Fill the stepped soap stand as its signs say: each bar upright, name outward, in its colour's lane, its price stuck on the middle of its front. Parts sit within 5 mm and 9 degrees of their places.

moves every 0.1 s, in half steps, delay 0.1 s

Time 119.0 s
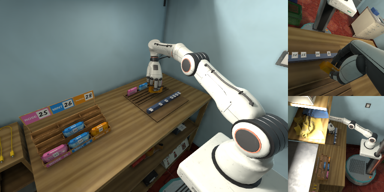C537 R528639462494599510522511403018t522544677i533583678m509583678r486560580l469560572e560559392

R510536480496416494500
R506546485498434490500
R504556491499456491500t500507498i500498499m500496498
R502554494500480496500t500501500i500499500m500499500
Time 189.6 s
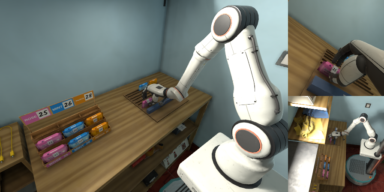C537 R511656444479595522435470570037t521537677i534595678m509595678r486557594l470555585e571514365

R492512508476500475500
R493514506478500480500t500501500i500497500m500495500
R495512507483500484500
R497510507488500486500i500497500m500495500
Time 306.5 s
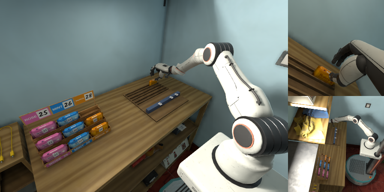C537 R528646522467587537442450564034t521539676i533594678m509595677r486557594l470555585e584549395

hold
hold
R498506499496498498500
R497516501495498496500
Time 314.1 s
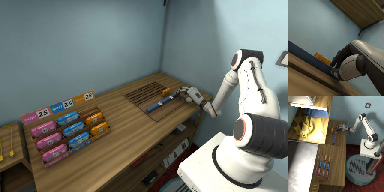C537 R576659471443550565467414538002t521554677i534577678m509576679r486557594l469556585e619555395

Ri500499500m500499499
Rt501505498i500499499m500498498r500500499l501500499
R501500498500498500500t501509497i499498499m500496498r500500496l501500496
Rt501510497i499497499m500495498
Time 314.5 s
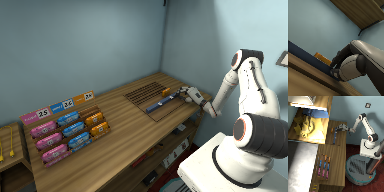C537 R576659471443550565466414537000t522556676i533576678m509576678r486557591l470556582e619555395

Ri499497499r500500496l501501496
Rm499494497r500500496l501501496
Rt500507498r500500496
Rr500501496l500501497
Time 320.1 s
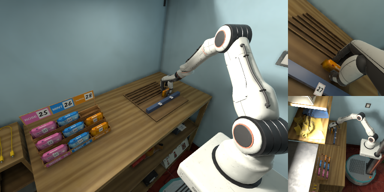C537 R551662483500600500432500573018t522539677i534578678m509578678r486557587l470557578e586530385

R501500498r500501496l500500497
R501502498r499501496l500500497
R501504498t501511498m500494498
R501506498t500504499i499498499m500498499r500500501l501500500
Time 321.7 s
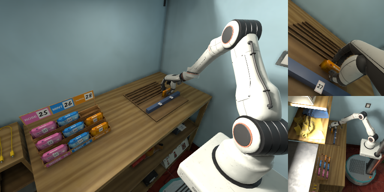C537 R552657482483597518434475571030t522541677i534592678m509592678r486556592l469556583e591525381

R508500492522500520500r500501502l501499501
R508502492520498519500l501499501
R505502493515500515500
R502500496508500508500
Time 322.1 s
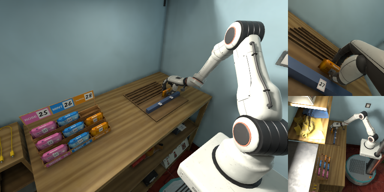C537 R553657481472591531438459567029t522541677i534592678m509592678r486557594l470555584e595527383

R501500498503500503500
R499498497
hold
hold
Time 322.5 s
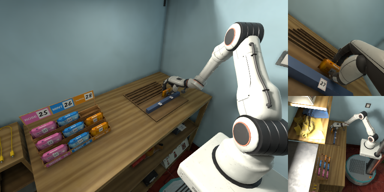C537 R553657481472591531439458567029t522541677i534592678m509592678r486557594l470555584e595528383

hold
Rt500506500i500496500m500494500
Ri500495500
Rt500506500i500495500m500494500
Rt500503499i500499500m500498499
R501498498t500507498i499498499m500497498r500500499l500500499
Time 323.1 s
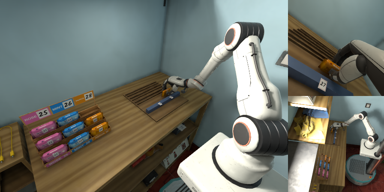C537 R553657481472591531439458567022t522544678i534588678m509587679r486557594l470555584e595528383

Rt500510497i499497499m500496498r500500496l501501496
R502490496498502499500t500511497i499496499m500495498
R506474492497508497500r500500496l501501496
R498462484497510497500t501510497i499495499m499495498r500500496l501501496
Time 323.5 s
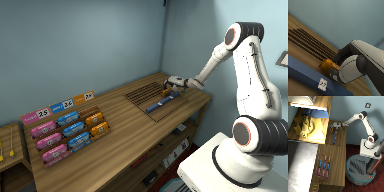C537 R553656481472591531439459568019t521547677i533587678m509586678r486557590l470556581e595525381

R478462474498508499500r500500496
R450470459r500501496l500501497
R419476440502498501500r500501496l500501497
R398478427
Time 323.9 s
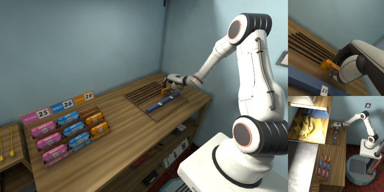C537 R546649475474591531442460571019t521547676i533587678m508586678r486557585l470557576e589518374

R392474422502498501500r499501497l500501497
R391470420502498501500
R392468420501498503500r499502498l500501498
R392468420501496503500
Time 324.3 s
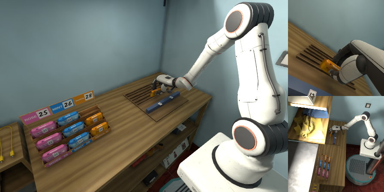C537 R523643458474591533442458570019t521547676i533587678m508586678r486558581l469559573e578511362

R393470423501496503500
R392470422503498503500r500502498l500500499
R392470420
R394470421501496503500
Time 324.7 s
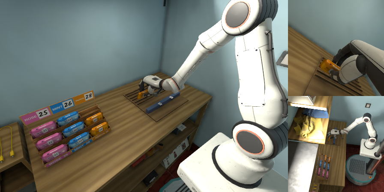C537 R499637441472590534442456568019t521547676i533587678m508586678r486560580l469559572e569507351

R392470422501496503500
R391472424501496503500
R392476422503496503500
R393478425
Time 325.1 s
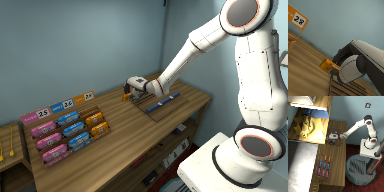C537 R472631423471589535441455566019t522547676i533587678m508586678r486561579l469559572e562506342

R391478424503498503500
R388480425
R388484425500498504500
R394488427
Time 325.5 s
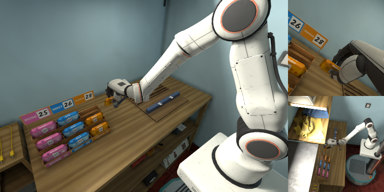C537 R450628408470588536441453565019t522547676i533587678m508586678r486561579l469559572e552508335

R401492435501498503500t500510498
R417494446501498503500
R441494460501498503500
R464494476
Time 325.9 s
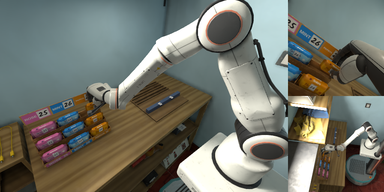C537 R428627394469588536440452564019t521546677i533587678m508586678r486561579l469559572e543513331

hold
R501498498
hold
hold
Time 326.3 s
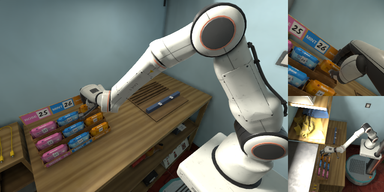C537 R426627393468588536440452564019t521546677i533587678m508586678r486561579l469559572e542514330

hold
hold
R504496502
R505494504
hold
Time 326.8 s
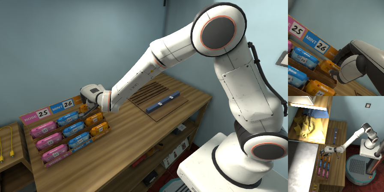C537 R426627394468588536440452564019t521546677i533587678m508586678r486561579l469559572e542514331

hold
hold
R502508501496500498500
R499518502493498497500t500510497m500496499
R498526504493498497500
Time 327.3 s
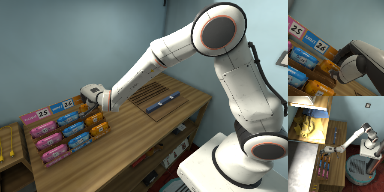C537 R426628394469589534440454565019t521546677i533587678m508586678r486561579l469559572e541515331

R498528506t500508498i500497499m500497499
R501528503t500502499i500499499m500499499
R502520501t500499500i500501500m500501500
R502510501t500499500i500502500m500501500
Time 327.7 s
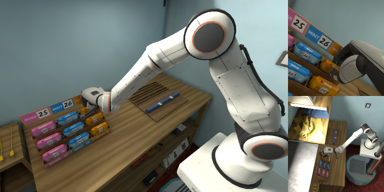C537 R425634394469590532439455566020t521545677i533587678m509586678r486561579l469559572e538517333

Rt500499500i500502500m500502500
Rt500498500i500503500m500503500
Rt501497500m500504500
Rm500505500
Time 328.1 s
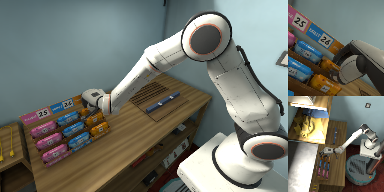C537 R425636394469590532439455566024t520543677i533590678m509588678r486561579l469559572e538518333

hold
Rm499505500
hold
R502496501500500500500
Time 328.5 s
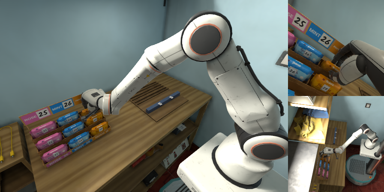C537 R425636394469589532439455565028t521542677i533591678m508591677r486561579l469559572e538518333

R502494501505502504500m500503501
R504492500510502506500
R505492498513502510500r501500500l499500500
R504490495516502513500t500499500m501499500r501499501l500499501
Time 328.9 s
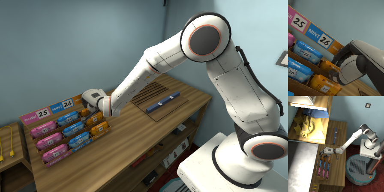C537 R425634395466586537441450564029t521542677i533591678m508594678r486561579l469559572e537519332

R505488493518500514500m501497500r500498505l501498505
R507482494518500514500t500500499r499499505
R510464491512500512500t500501500r499499504l502497505
R518448484504500506500r500498508l501499506
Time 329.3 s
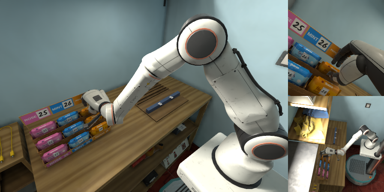C537 R426629394457577548448436556028t521541676i533591678m509591678r486559584l469556577e536519331

R534444466493500495500
R548454448485500483500t500497500i500504500m500504500r500499506l500500505
R561464428480502476500t500491500i500509500m500510500r500500503
R570478416475502472500t500486500i500514500m500514500r500500502
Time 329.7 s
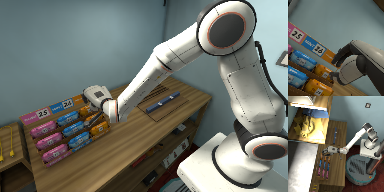C537 R435620383465584541443446562036t521538677i533595678m509595678r486557592l469555583e550507324

R568488420474500474500t500485500i500514500m500514500l501500501
R559492431474498478500
R543496449480498485500
R528498464487498490500
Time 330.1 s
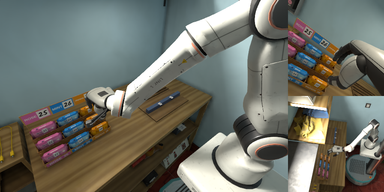C537 R447618369476593528437464569063t521524677i533609678m509609678r486557593l470555584e564500319

R516500483492500494500
R506500496
hold
hold
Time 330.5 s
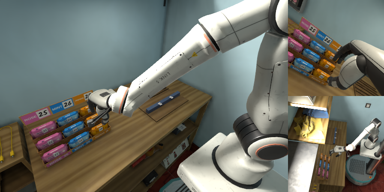C537 R450619365479595523436469570064t521524677i533609678m509609678r486557593l470555584e566500319

hold
hold
hold
hold
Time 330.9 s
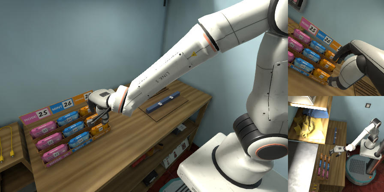C537 R450619365480595523436469570064t521524677i533609678m509609678r486557593l470555584e566500319

hold
hold
hold
hold
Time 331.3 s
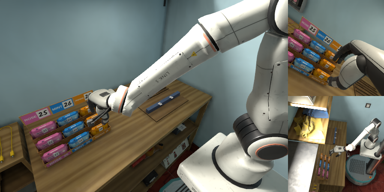C537 R450619365480595523436469570064t521524677i533609678m509609678r486557593l470555584e566500319

done
